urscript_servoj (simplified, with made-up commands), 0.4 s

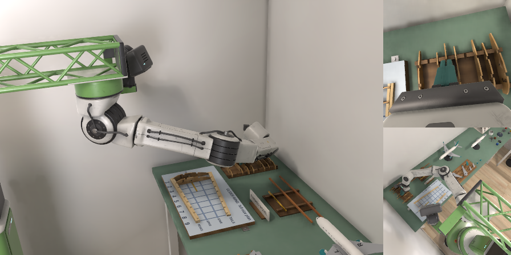R joints 29 77 -107 69 -62 49 -66, 886 221 33, 0 59 -81, 100 0 0, 3. Torso joints 389. Base. Camera 282 -1172 841, 25 89 -39, 96 -29 -5
servoj([0.4995, 1.3449, -1.8640, 1.1970, -1.0755, 0.8566, -1.1463])
rq_move(248)
set_torso([0.389])
set_base([0.000, 0.000, 0.0000])

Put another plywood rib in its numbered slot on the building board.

servoj([0.5045, 1.3645, -1.8579, 1.2148, -1.0729, 0.8641, -1.1295])
rq_move(255)
set_base([0.000, 0.000, 0.0001])
